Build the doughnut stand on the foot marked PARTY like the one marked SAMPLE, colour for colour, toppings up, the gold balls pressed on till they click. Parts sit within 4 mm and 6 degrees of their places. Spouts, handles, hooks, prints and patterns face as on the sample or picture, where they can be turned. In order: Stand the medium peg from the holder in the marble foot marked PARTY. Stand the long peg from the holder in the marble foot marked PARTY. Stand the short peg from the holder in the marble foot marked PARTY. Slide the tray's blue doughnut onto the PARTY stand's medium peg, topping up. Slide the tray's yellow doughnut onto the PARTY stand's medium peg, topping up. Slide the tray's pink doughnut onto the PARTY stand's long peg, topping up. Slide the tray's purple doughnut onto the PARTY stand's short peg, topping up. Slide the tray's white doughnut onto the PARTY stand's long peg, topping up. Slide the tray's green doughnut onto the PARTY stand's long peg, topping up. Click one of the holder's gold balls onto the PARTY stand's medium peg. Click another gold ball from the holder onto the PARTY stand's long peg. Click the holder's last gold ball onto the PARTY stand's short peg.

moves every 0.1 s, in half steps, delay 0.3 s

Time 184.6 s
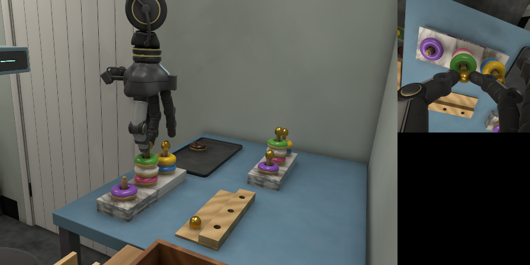C516 R478557423501600502519498598015t500481674i530595676m500519677r470595676e399403415

Rt500500499
R499500498t500498500m500501500
R499492498t500493501i500510495m500506500r500510495
R500482500t500491502i500517491m500508500r500517491
R505468497t500493501i500517490m500506500r500517490
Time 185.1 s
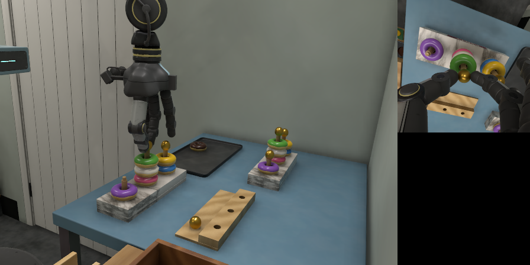C516 R478557423500600502519498598019t500479674i530595676m500521678r470595676e399403415

R511460489t500497501i500516490m500502500r500516489
R525474470i500513491r500513491
R540500450i500510492r500509493
R553524436r500506495
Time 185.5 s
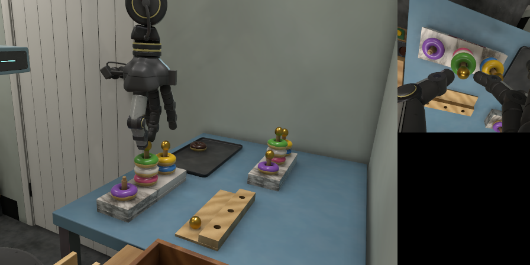C516 R478553422500600502519498598034t500471675i530609668m500528678r470609668e397401416

R558538431
R557542433i500504496r500503497
R557544433i500504496r500505496
R557548435
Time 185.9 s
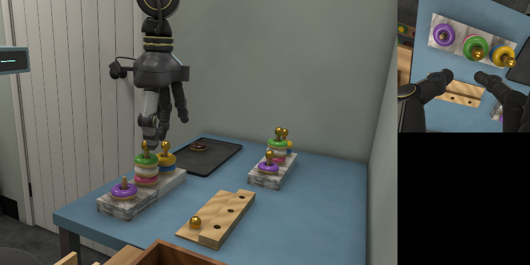C516 R486552413500600502519498598035t500470675i530622660m500528678r470621661e399406411

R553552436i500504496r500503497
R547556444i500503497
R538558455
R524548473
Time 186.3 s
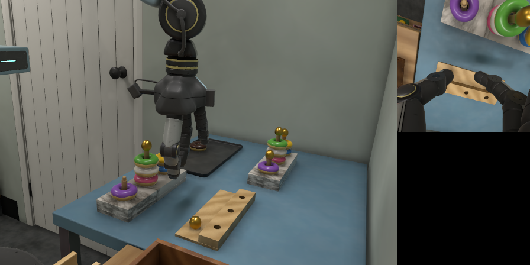C516 R499561398500600502520498598035t500470676i530622660m500528678r470624658e408421403

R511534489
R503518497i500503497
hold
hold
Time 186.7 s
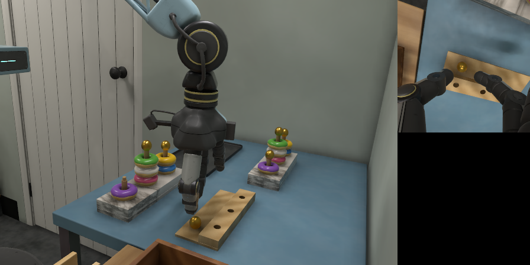C516 R507573388500600502520498598035t500470676i530621661m500528678r470624657e414435399

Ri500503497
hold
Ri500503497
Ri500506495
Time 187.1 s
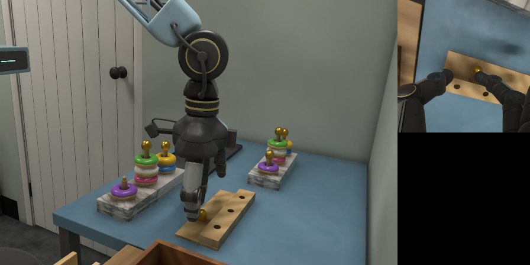C516 R507575388500600502520498598035t500470676i530620662m500528678r470624657e415437399

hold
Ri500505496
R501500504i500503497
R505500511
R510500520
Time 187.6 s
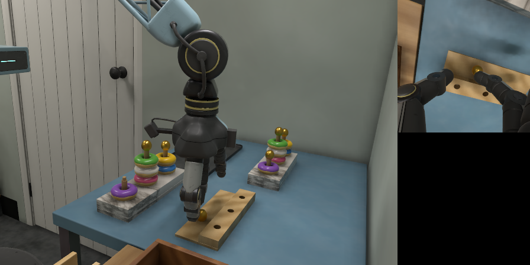C516 R507575388500600502520498598035t500470676i530622660m500528678r470624657e415437399

R512500530
R512500530
R510500520
R505500509
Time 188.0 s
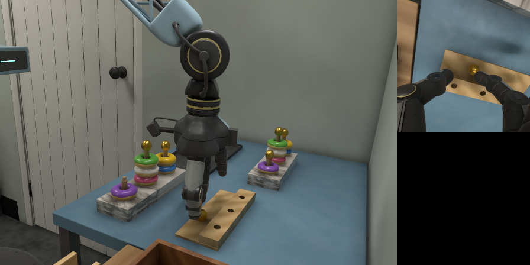C516 R508575390500600502520498598035t500470676i530624657m500528678r470624657e416437400

R501500504
hold
hold
hold
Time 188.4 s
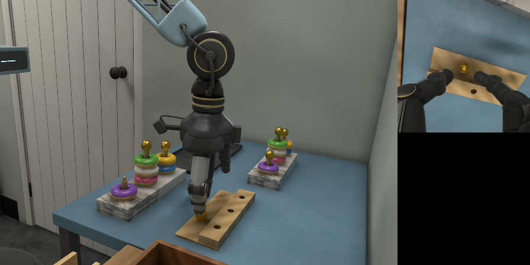C516 R510575395500600502520498598035t500470676i530625657m500528678r470624657e418437403

R500508500
R500516500
R500526500
R500532500t500501500
R500528500t500504500m500496500
